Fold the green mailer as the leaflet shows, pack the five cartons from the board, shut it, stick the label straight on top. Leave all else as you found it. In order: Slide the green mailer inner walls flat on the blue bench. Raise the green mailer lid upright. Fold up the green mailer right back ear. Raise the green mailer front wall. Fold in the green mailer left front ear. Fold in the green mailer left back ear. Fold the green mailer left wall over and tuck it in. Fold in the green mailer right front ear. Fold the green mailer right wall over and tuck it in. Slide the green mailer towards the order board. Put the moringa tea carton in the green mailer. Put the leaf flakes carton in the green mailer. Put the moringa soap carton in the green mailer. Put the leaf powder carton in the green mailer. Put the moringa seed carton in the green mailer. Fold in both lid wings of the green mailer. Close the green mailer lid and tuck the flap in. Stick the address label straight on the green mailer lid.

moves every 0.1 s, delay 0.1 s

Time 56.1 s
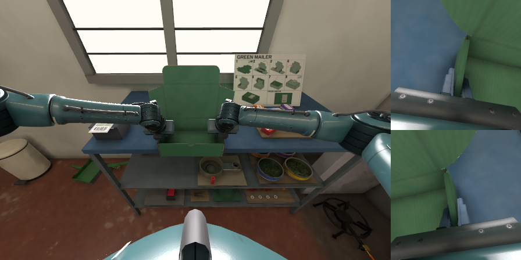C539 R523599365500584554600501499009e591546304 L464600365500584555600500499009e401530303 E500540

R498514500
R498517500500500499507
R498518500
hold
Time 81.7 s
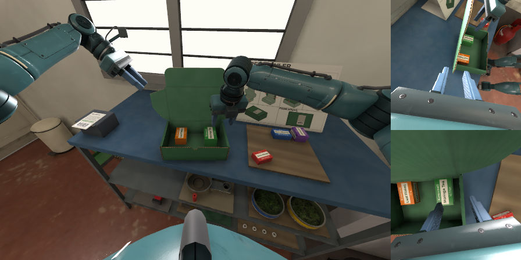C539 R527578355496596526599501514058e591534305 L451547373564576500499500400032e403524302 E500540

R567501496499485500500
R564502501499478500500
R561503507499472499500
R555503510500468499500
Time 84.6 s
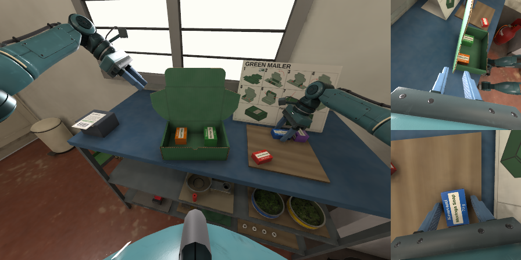C539 R593601365474596502509500600065e611547289 L451547373564576500499500400032e403524302 E500540

hold
hold
hold
hold
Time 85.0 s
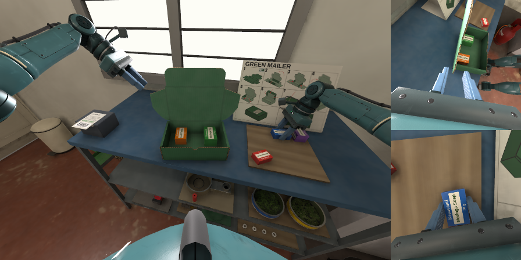C539 R593601365474596502509500600045e611547289 L451547373564576500499500400032e403524302 E500540

hold
R501495500
R501473500e501487501
R498449500500502500500e502476500
R489441497500508500500
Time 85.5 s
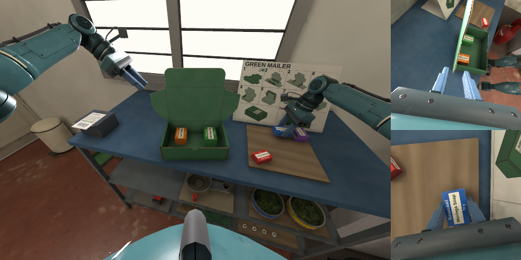C539 R593593365474596503509500600045e611545289 L451547373564577500499500400032e402524302 E500540

R479450494500516500500
R470472491500524500500
R463489489500529501500
R460499489500532501500
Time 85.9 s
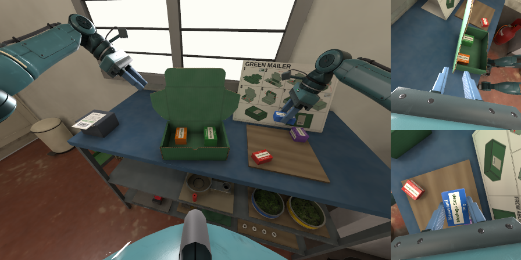C539 R582576362476597510537499593045e614537286 L451547373564576500499500400032e403524302 E500540

R460502489500532501500
R460503489500532501500e499496501
R459502489500533501500
R457501489500533500500
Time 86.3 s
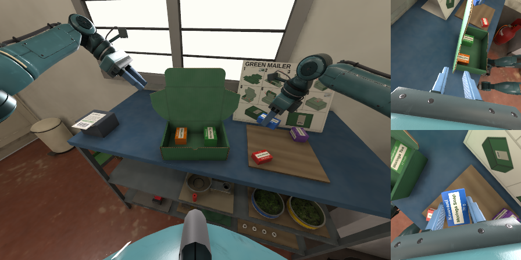C539 R565576357483596520576500565045e616537284 L451547373564576500499500400032e402524302 E500540

R455502490500531500500
R449502494500528501500
R441502499500524501500e464493532
R438501504500517501500e454492535
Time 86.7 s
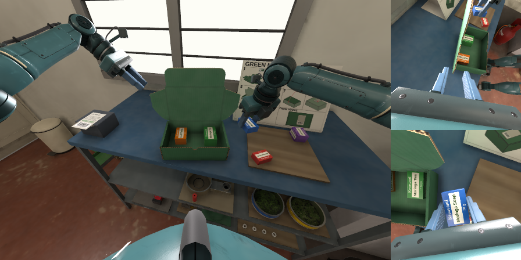C539 R543577354493596525597500526045e608535292 L451547373564577500499500400032e402524302 E500540

R437501508500512500500e449495533
R437501510500509500500e445496529
R439502510501508501500e445496523
R438504510501508501500
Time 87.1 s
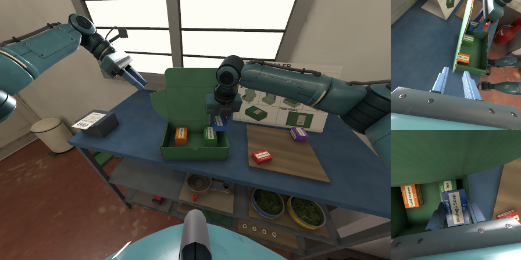C539 R516578357498597525600500508045e586532306 L451547373564577500499500400032e402524302 E500540

R445505509501507500500
R467504505
R490502502
R500500501500500501500
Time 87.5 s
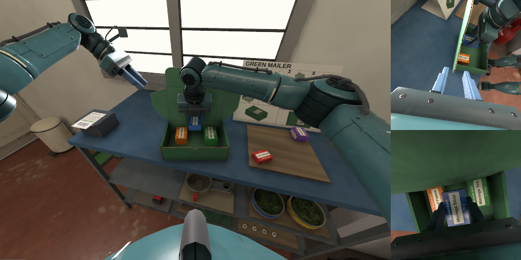C539 R497579360500597526600500500045e565532312 L451547373564576500499500400032e403524302 E500540

hold
hold
R501521501500501500500
R501541501
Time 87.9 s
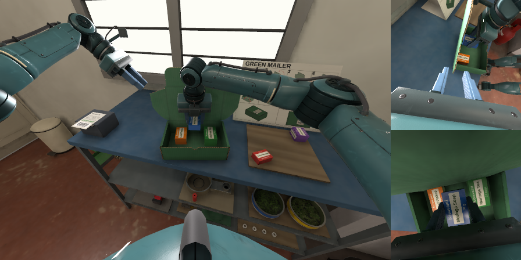C539 R497580360500596526600500499045e564532313 L451547373564576500499500400032e403524302 E500540

R501546501
R500537501e499517500
R500527504e497510500 Le499502499
R500517508
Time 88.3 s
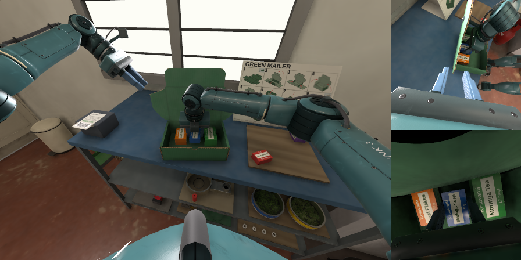C539 R497599361500597526600500498045e564542313 L451548373564577500499500400032e402524302 E500540

R501508507
hold
hold
hold
R500500500500500500514
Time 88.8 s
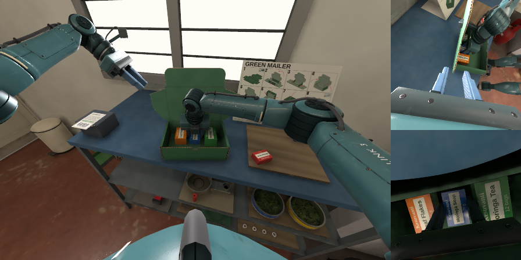C539 R497602363500597526600500498045e563543313 L451547373564576500499500400032e403525302 E500540

R500500500500500500510
hold
hold
hold
R500496500
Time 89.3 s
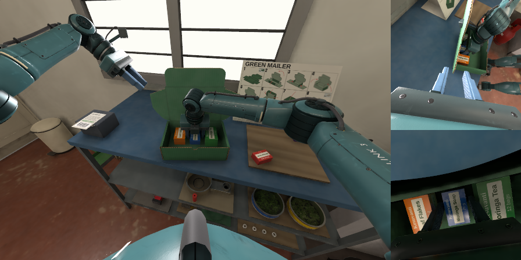C539 R497602363500597526600500498055e563543313 L451547373564576500499500400032e403525302 E500540

R500489499
R500467497
R504448494
R521449488500498500500
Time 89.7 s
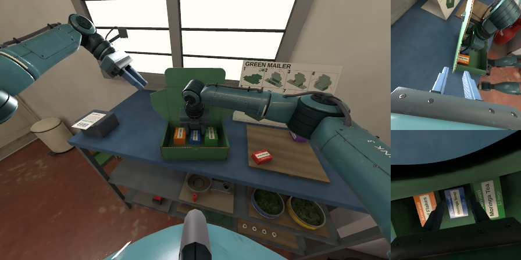C539 R497592362500597526600501499055e564540313 L451547373564576500499500400032e403525302 E500540

R539461483500495500500e544479490
R552479481499494500500
R558491479499493500500
R560497478499493500500
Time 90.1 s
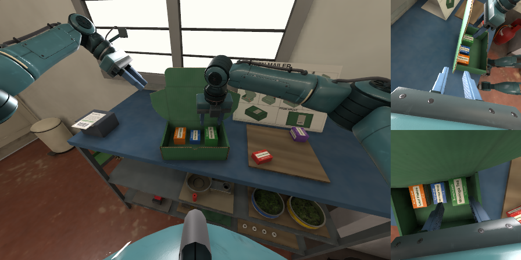C539 R515577355498596527600501506055e580532309 L451547373564576500499500400032e403524302 E500540

R562498478499492500500
R563498482499490499500e553501462
R563499487498487499500
R564500497497482499500
